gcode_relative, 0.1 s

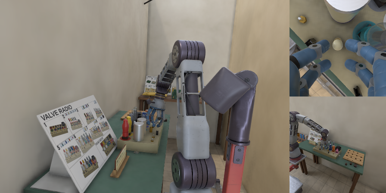R 507 -411 79, 16 19 -97, 77 -64 0, 23, tips 19 -19 146, 18 20 147, -18 19 146, -18 -19 147. Base. Camera 406 629 426, 15 -97 -18, -99 -16 4

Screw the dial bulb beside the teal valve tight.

G91 G1 X0.3 Y-0.6 Z0.5 A-0.2 B0.1 C1.0 S21.5
M100 (thumb) 0.0 1.5 0.0
M100 (index) 0.0 -1.6 0.0
M100 (ring) 0.0 1.7 -0.1
